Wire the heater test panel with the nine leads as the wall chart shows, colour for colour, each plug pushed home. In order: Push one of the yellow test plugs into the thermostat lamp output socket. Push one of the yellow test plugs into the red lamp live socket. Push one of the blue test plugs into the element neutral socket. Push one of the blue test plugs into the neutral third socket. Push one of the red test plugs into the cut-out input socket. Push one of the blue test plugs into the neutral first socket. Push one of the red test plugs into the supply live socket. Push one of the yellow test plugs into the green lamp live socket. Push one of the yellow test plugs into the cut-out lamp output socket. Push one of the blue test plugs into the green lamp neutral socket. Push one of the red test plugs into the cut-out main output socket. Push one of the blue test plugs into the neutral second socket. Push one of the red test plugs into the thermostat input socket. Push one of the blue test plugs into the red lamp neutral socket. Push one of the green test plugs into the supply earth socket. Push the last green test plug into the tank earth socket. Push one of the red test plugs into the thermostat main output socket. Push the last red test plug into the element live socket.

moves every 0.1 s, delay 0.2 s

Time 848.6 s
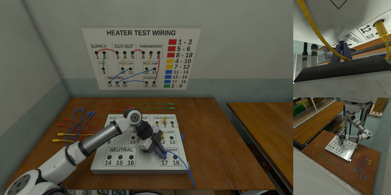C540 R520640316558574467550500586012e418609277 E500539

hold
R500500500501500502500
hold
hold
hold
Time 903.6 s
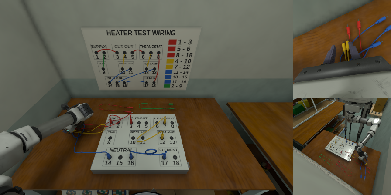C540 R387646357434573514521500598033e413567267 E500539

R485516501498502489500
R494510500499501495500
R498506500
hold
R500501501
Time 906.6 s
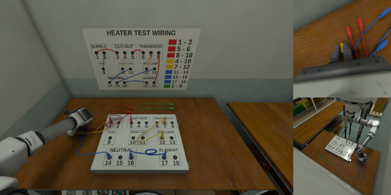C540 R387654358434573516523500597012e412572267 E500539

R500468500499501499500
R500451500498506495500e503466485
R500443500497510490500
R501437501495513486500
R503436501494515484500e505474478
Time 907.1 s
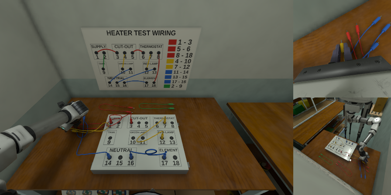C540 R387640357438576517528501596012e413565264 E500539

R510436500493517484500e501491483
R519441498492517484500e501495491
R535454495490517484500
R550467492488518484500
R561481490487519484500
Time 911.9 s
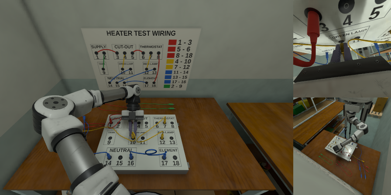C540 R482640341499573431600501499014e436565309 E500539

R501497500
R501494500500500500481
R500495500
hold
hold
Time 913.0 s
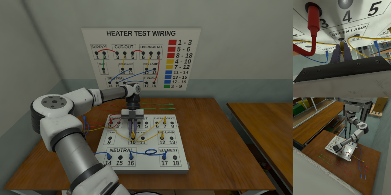C540 R482638341499573432600501499012e436564309 E500539

R500506500
R500507500
R500508500
R500509500
R499510500
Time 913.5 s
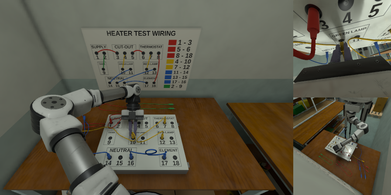C540 R482639341499574432600501499012e436565309 E500539

R499512500
R499513499
R499511499
R499512499502500500500
hold
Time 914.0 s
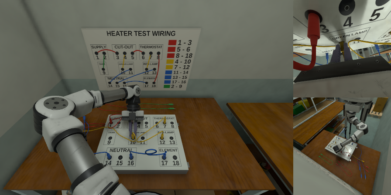C540 R482641341499573432600501499012e436566310 E500539

hold
hold
R499505499
R499500499502500500517
R499499499
hold
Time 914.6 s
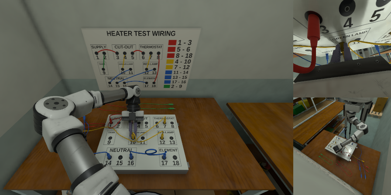C540 R482642341499574432600500500012e436566310 E500539

hold
hold
hold
hold
hold
R500489509
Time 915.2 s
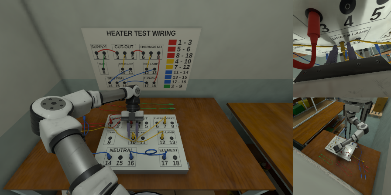C540 R481641340499574433600500500029e435565309 E500539

R500475517500500501500
R500458519504497501500
R499447515508493501500
R487442510514488502500
R474447506518484502515
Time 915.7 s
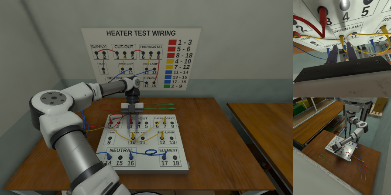C540 R481629346501577436600501503029e437561309 E500539

R456463506521482503500e472479447
R443481507521481505500e467501447
R437494508521481507500e468510449
R437499508520481508500e474511453
R438500508520481510500e479512457
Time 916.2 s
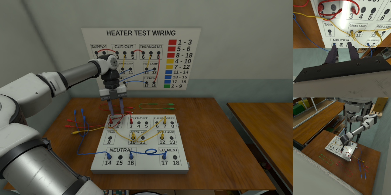C540 R462609351509594467595502532042e427547288 E500539

R439500508519481511500e484509460
R440499508519481513500e486512464
R440500507518481514500e490509468
R439501507517481515500e494504472
R439503507515481516500e497499478
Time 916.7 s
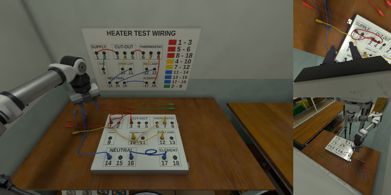C540 R430609355495600503578502563044e416553266 E500539

R443515506514481518500e498501486
R450530506513481519500e497507492
R466545504512482518500
R483552502510484517500
R494551500507487514500
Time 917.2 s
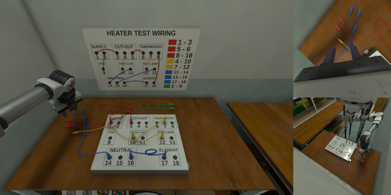C540 R401617358462590521551502586044e414555256 E500539

R499545500505489512500
R501535500503492509500
R501526500502495506500
R500516500
R500510499
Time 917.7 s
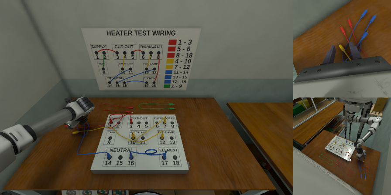C540 R399639358440577520533501594044e412564262 E500539

hold
R501502500
hold
hold
R495514497500488498476
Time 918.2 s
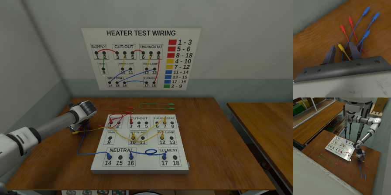C540 R399643358438576520532501595044e412567264 E500539

R490528495500476497500
R492530495500470496500
R496521496500471497500
R499511497500480498500
R500506498500490499500
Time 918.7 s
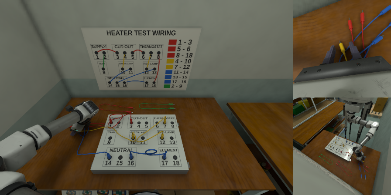C540 R396652356438579500500500600042e413574271 E500539

R499503499
R500501500500499500480
R500500500
hold
hold
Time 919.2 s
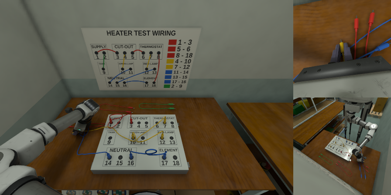C540 R396655355440579491486500599012e414578276 E500539

hold
hold
R500484500
R500467500500501499500
R500451500501501494500
R500444500501501489500
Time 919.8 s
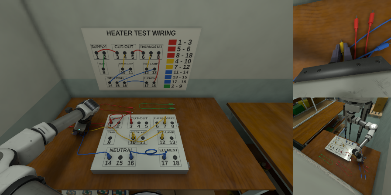C540 R396653355440579491486501599011e414577276 E500539

R500438500502501486500
R501436500502502485500
R504435500502502484500
R509438501502502483500
R526452503502502482500
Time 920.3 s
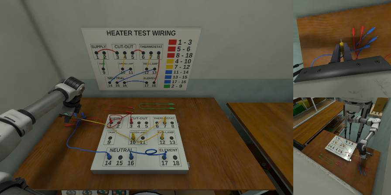C540 R396624355455589495489500599011e414564268 E500539

R544468505501502482500
R558484507501502482500
R563494507501501481500
R566501507501502480500
R567502507501502480500
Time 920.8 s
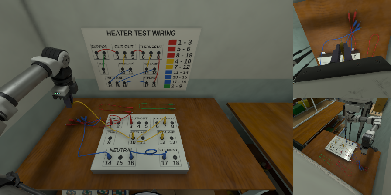C540 R412602357485599499492500600012e415558269 E500539

R567502507501502480500e499521514
R567502508501502480500
R567502508501502480500
R567502507500501480500
R567503507500501481500
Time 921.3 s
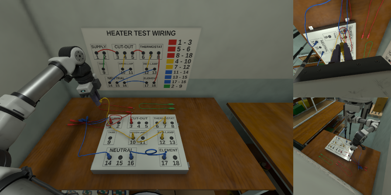C540 R446602361519598501496500600012e415566275 E500539

R566506507500502482500
R560518507501502482500
R550532506501501483500
R533544504500501485500e502550503
R517550502500501487500e502552496
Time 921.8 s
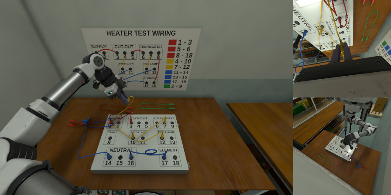C540 R479605365549587500499500600012e417578284 E500539

R506550501500501490500e502545492
R501545501500500494500e502533491
R499533500e502521494
R499521500
R499510500
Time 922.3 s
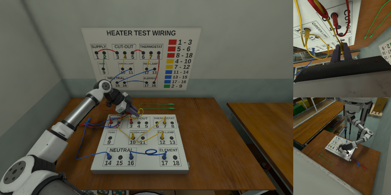C540 R489629366566575499500500600012e418601283 E500539

hold
hold
hold
R501501500
R501503499499500499500
R501505499499500498500
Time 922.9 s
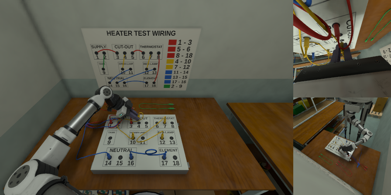C540 R489634366566575500500500600012e418604282 E500539

R500506499499500498500
R500506500
R499505500
R500505500
R500506500
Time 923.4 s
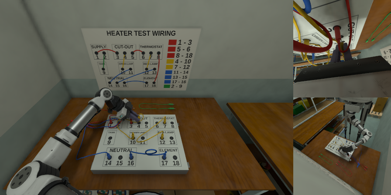C540 R489637365568573499500502600012e419606282 E500539

R500506500
R499505500
R500506499
R500506499
hold
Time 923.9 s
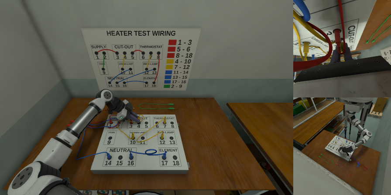C540 R489639366568573499500501600012e419607282 E500539

R499504500
hold
hold
hold
R499502500499500500500
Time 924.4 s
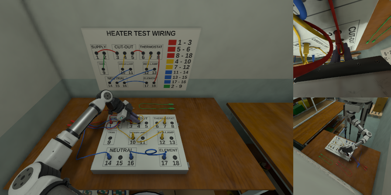C540 R489640365568573498501502600012e419607282 E500539

R499501500499500499500
R499501500499500498500
R499503500
R499505500
R499507500
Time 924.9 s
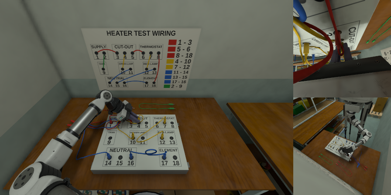C540 R489640365570572497501503600012e419608282 E500539

R499509500
R499509500
R499510500
R499512500
R499513500
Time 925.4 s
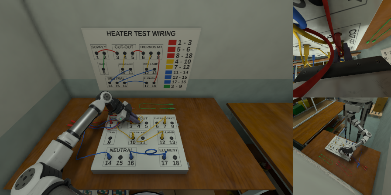C540 R489641366570571497501503600012e420609282 E500539

R499513500
R499513500
hold
hold
hold
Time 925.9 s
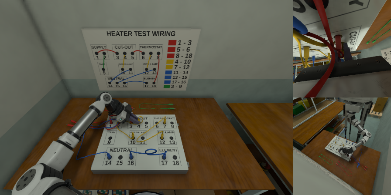C540 R489642366571570498501502600012e420610282 E500539

R500513500499499502500
hold
R500510500
R499505500
R500501500499500502517
R500500500
hold
R499500500
